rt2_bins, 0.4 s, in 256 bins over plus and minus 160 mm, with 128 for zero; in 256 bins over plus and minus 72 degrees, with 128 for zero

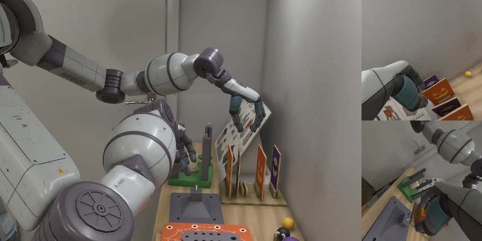R 543 37 985, 47 6 -88, 24 95 20, 40, tips 21 28 153, 30 88 155, 5 88 155. L 772 161 1060, 10 -2 -99, -97 22 -11, 22, tips 21 -36 154, 30 -79 155, 6 -79 155. Base. Camera 335 -972 1414, 17 95 -27, 98 -17 2

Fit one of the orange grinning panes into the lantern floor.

0 128 128 128 128 128 128 170 128 128 128 128 128 128 128 128 128 158 97 105 127 126 128 223 129 122 127 128 131 127 128 129 128 128 128 128
